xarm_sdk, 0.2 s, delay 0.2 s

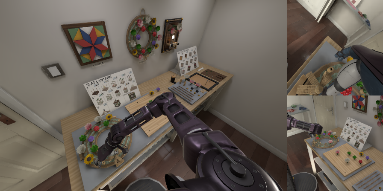R 334 73 97, 1 0 -100, -16 99 0, 81, tips 13 -11 103, 20 89 104, 5 90 105, -8 34 55, -18 33 50. Base. Head -26 44. Camera 125 -37 709, 65 -31 -70, -44 -90 0
arm.set_servo_cartesian([334.5, 73.5, 97.4, -180.0, 0.3, -170.6])
arm.set_gripper_position(850)
arm.move_thumb(13.1, -11.1, 103.1)
arm.move_index(20.1, 89.1, 104.0)
arm.move_middle(5.2, 89.9, 105.3)
arm.move_ring(-8.3, 33.8, 55.3)
arm.move_little(-18.1, 32.9, 50.2)
base.move(0.0, 0.0, 0.0)
head.move(-25.9, 44.0)

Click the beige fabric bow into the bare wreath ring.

arm.set_servo_cartesian([344.6, 40.5, 78.6, -180.1, 0.3, -173.7])
arm.move_thumb(13.1, -11.2, 103.3)
arm.move_index(20.0, 89.2, 104.5)
arm.move_middle(5.2, 90.0, 105.2)
arm.move_ring(-8.3, 33.8, 55.4)
arm.move_little(-18.0, 32.8, 49.6)
base.move(0.0, 0.1, 0.0)
